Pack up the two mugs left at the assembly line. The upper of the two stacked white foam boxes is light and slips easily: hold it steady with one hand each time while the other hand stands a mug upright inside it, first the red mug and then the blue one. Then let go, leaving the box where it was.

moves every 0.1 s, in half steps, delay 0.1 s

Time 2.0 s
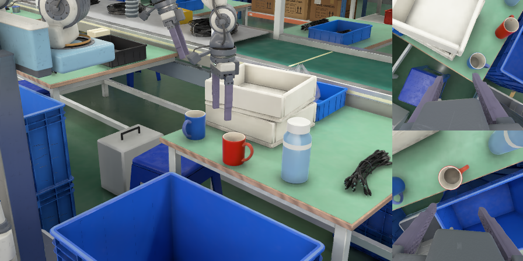C524 R520627563500600500525500403080e482499566 L496607636536592483474492404056e416502641

R536556535500528500500 L570520460502550480500
R537560533502524500500 L570522458502550480500
R533560530502516500500 L577530455502544480500
R528558525 L588540449501538482500
R519548518 L584548452500528486500
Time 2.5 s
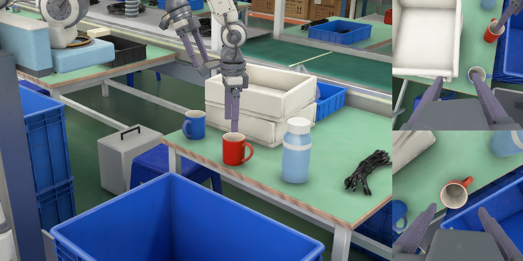C524 R526637569500600500513500401080e490510569 L510611629540588473448498415056e424514640

R512538512 L568550459
R505526505 L545540474501508496500
L525526484
L511512494
hold
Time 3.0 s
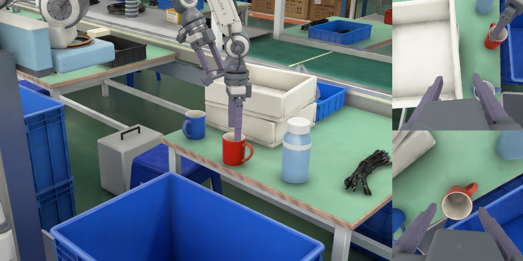C524 R528642570500600500512500401080e492515570 L519619623540587471441500419056e429527638

hold
L500502500
R500508502 L502508500
R500518502498500500500 L504520501
R500538502 L509540495
R500552502 L512558492
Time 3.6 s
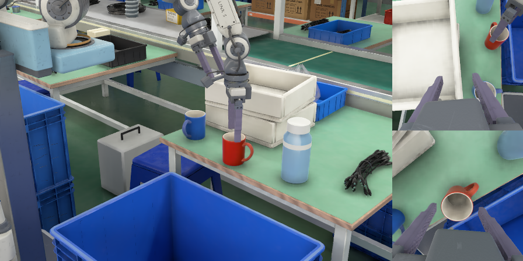C524 R528646570500600500512500401080e493516570 L520622623540587471441500419056e430529638

R500556500 L514562490
R500550500 L512554492
R500534500 L509536495
hold
L502508498
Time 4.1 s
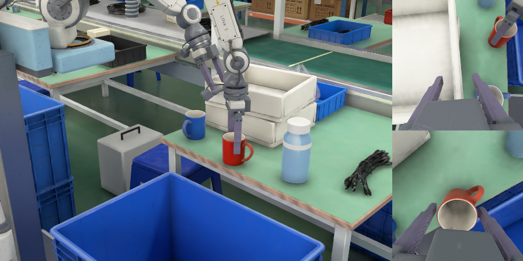C524 R528654570500600500512500401080e496523571 L522631622540587471442500419056e432538638

R500502500500500498460 L500502498500500500460
R498500500500500500460 L500500500500500500460
R498500500500500500460 L500500500500500500460
R498500500500500500490
R500498500500500500490
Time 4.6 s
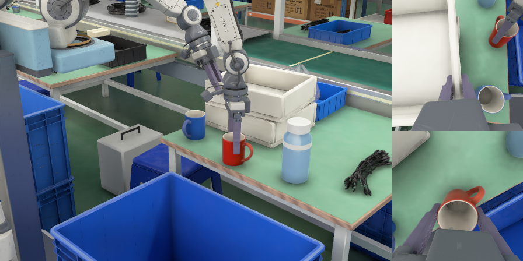C524 R527654570500600500512500401065e496524571 L522631622540587471441500419014e432539638

R500482500500500500490
R500458500 L500500500500500500496
R502422500
R502390502
R503368507
R506358513
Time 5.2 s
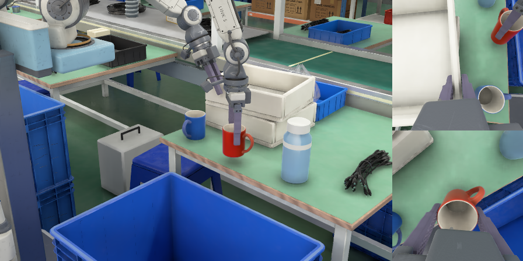C524 R528639570500600500512500401065e491512571 L522631622540587471441500419013e432539638

R512358526
R519362542
R530372562
R541386580
R549408600
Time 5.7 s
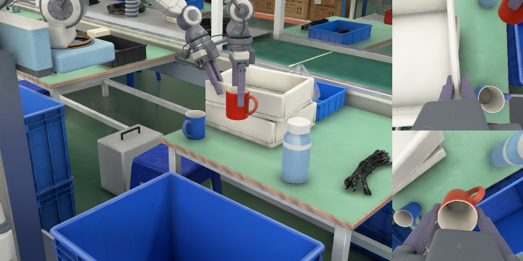C524 R532613579500600499512499401065e480498576 L522631622540587471441500419013e432539638

R557428614
R561450625
R564468629
R566484634
R566498632
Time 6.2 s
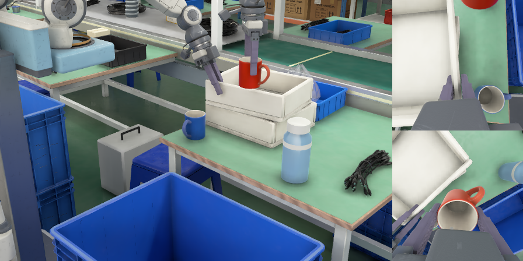C524 R542604600500600499512499401065e482502587 L522631622540587471441500419012e432539638

R558520620
R549544602
R534576571
R523600545
R511600520
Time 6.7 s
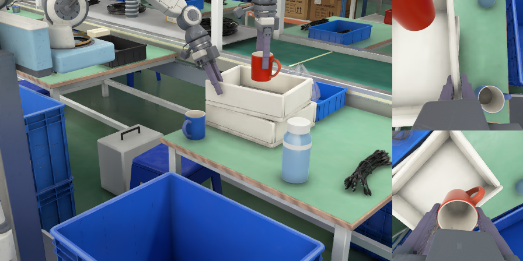C524 R552613621500600499512499401065e490520598 L522631622540587471442500419012e432539638

R505582509
R502552502
hold
hold
hold
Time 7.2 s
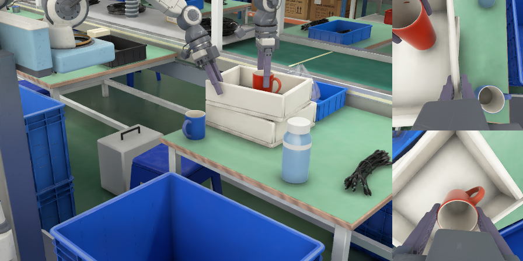C524 R553624622500600500512500401065e492526599 L522631622540587471442500419012e432539638

hold
hold
R498510500
R498522500
R498528500
R500528498
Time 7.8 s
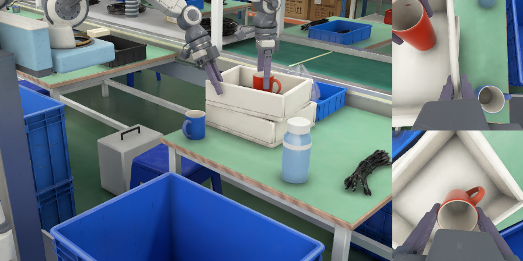C524 R553626622500600500512500401065e492528599 L522631622540587471442500419012e432539638

R502520498
R500516498
R500510500
hold
L500498500
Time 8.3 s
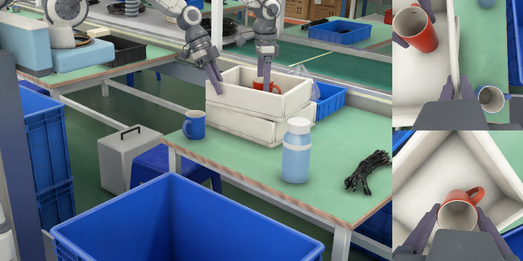C524 R553629622500600500512500401065e493530599 L522631622540587471442500419012e432539638

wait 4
L500496500
L500494500
hold
hold
hold
